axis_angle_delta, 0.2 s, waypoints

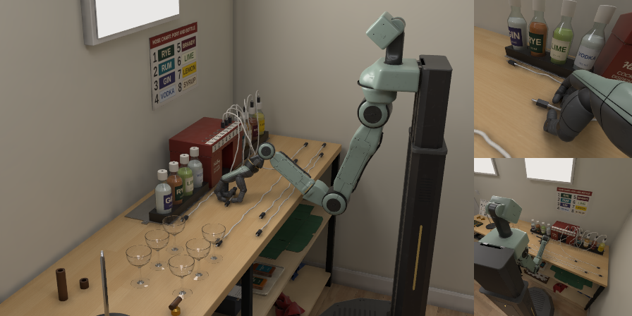R 626 42 -2, 4 44 -90, 100 -9 0, 7, tips 23 38 128, 24 76 131, 8 52 89, -13 48 80. Base. Camera 155 2368 1125, 17 -91 -37, -98 -19 0

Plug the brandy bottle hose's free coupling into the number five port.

position: 0.0 0.0 -0.2; rotation: -0.90 -0.14 0.42 0.4; gripper: 0.6; thumb: -0.1 0.1 0.0; index: 0.0 -0.3 0.0; middle: 0.0 0.0 0.0; ring: 0.0 0.0 -0.1
base: 0.0 0.0 -0.1
